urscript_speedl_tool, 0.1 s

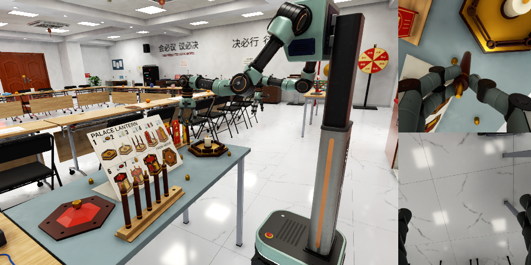R 438 326 1667, 0 100 0, -64 0 -77, 126, tips 0 -75 146, 12 74 147, -12 74 147. L -75 295 1217, -4 100 3, 98 5 -17, 6, tips 0 11 144, 12 -12 145, -12 -11 145. Base. Camera 1249, -1 28 96, 100 3 0

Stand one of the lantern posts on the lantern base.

speedl(in_tool([0.000, 0.000, 0.000, 0.00, 0.00, 0.00]), a=5) # right
rq_move(0) # right
set_thumb([0.000, 0.000, 0.000]) # right
set_index([0.000, 0.000, 0.000]) # right
set_middle([0.000, 0.000, 0.000]) # right
speedl(in_tool([0.227, 0.012, -0.017, 0.02, -0.01, -0.03]), a=5) # left
rq_move(255) # left
set_thumb([0.000, 0.000, 0.000]) # left
set_index([0.000, 0.000, 0.000]) # left
set_middle([0.000, 0.000, 0.000]) # left
set_base([0.000, 0.000, 0.00])
